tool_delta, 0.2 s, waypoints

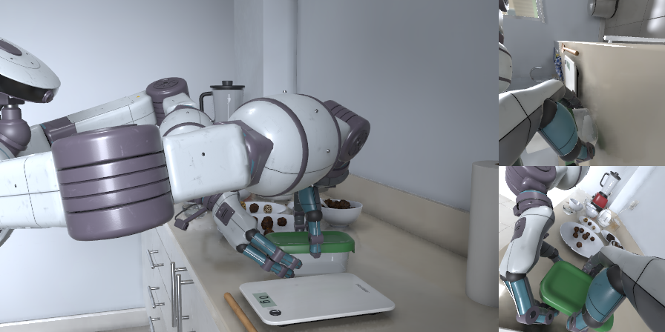R 117 289 1020, -1 100 1, -8 -1 100, 91, tips 21 3 153, 30 114 155, 6 115 154. L 65 329 1016, 81 57 14, -14 -5 99, 71, tips 22 -13 153, 30 -103 154, 6 -105 154. Camera 354, 0 14 99, 100 0 0

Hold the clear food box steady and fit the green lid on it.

R499499509502502500488t500500501i500501500m501500500 L500500500499500500498t500501500i500499500m500499500
